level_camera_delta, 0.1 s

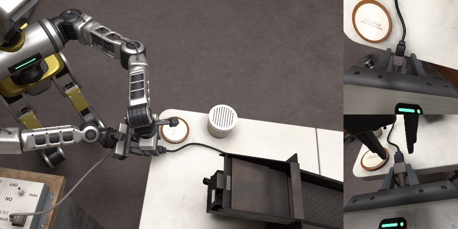R -55 1014 402, 88 48 -7, -7 0 -100, 29. L -25 975 399, 21 98 -2, -7 0 -100, 48. Camera 1041, 2 88 47, 100 -3 0

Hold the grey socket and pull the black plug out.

R500500500500500500490 L505525499500499500500
